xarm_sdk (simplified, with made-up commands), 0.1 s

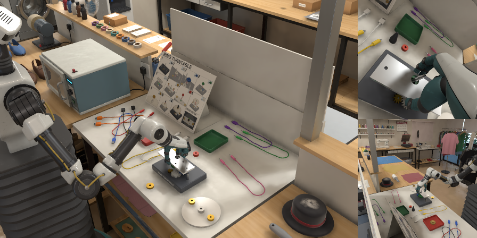R 496 -343 955, 0 0 -100, 99 12 0, 53, tips 15 10 124, 24 78 125, 6 78 125, -10 43 56, -22 42 51. Camera -84 -1423 1955, 41 73 -55, 86 -51 -5
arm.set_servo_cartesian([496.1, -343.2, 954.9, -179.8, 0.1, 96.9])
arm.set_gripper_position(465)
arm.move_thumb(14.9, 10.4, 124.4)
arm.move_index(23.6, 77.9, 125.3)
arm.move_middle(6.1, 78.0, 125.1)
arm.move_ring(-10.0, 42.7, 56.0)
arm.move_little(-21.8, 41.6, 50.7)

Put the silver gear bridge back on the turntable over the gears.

arm.set_servo_cartesian([496.1, -343.6, 952.0, -179.7, 0.0, 97.4])
arm.set_gripper_position(334)
arm.move_thumb(15.9, 33.4, 121.4)
arm.move_index(22.8, 66.6, 123.3)
arm.move_middle(6.4, 66.8, 122.7)
arm.move_ring(-10.2, 42.9, 55.8)
arm.move_little(-21.4, 41.6, 50.6)
